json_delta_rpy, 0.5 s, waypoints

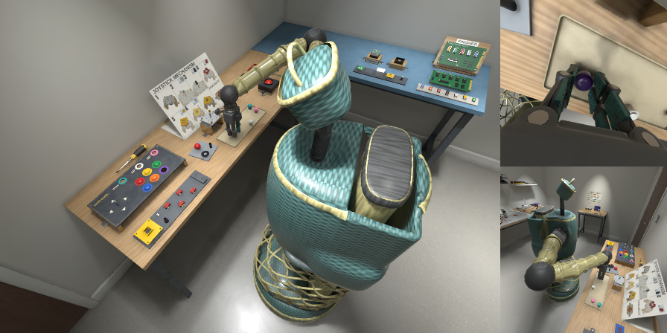R 515 -339 42, 0 1 -100, -7 -100 -1, 30. Base. Camera 28 513 980, 27 -55 -79, -93 -37 -5

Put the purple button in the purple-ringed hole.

{"arm": {"position": {"x": 6.5, "y": 9.6, "z": 44.0}, "rotation": {"roll": 0.1, "pitch": 0.0, "yaw": 1.4}, "grip": 0.00}}
